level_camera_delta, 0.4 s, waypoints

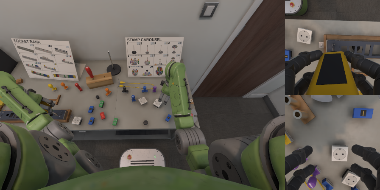R 152 680 370, 0 100 0, -52 0 -85, 64, tips 18 -40 147, 18 40 146, -18 40 146, -18 -40 146. L -542 624 262, 1 100 0, -100 1 -2, 33, tips 18 25 146, 18 -24 146, -18 -22 145, -18 29 145. Base. Camera 805, 0 87 49, 100 0 0

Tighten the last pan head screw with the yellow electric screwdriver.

R501500500500500500499t500500500i500500500m500500500r500500500 L501506499500500500485t500461480i503552460m503548468r504461484 B500500500
